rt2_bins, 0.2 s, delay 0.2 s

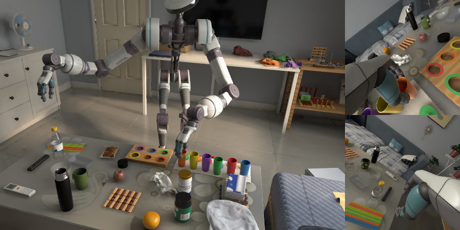R 520 -852 354, 7 -1 -100, 96 -25 7, 27, tips 21 25 153, 22 90 154, 9 54 93. L 781 -5 103, 0 0 -100, -84 54 0, 48, tips 22 -22 153, 30 -91 155, 6 -91 155. Camera 2145 -167 967, -91 7 -41, 6 100 3

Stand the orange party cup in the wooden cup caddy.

0 128 128 128 128 128 128 198 128 128 128 128 128 128 128 128 128 128 128 128 128 128 128 157 128 128 128 128 128 128 128 131 128
